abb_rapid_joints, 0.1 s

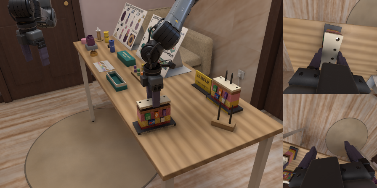R joints 12 -7 -42 100 8 -114 35, 390 43 1110, 0 0 -100, 0 -100 0, 94. L joints -34 45 16 102 -70 -41 35, 214 477 948, 0 0 -100, -62 -78 0, 49. Torso joints 678. Base. Camera 937 906 1481, -71 -48 -51, -53 84 -5
T_ROB_R: MoveAbsJ [12.5,-6.8,-42.2,100.3,8.3,-114.3,34.9], vmax, fine, tool0;
T_ROB_R: g_MoveTo 94.0;
T_ROB_L: MoveAbsJ [-34.2,44.7,15.6,101.8,-70.0,-40.9,35.4], vmax, fine, tool0;
T_ROB_L: g_MoveTo 48.9;
Set_torso [677.6];
Set_base [0.0,0.0,0.0];

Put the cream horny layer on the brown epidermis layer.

T_ROB_L: MoveAbsJ [-34.0,44.5,15.2,101.4,-69.4,-41.1,34.8], vmax, fine, tool0;
T_ROB_L: g_MoveTo 38.0;
Set_base [0.2,-0.1,0.0];
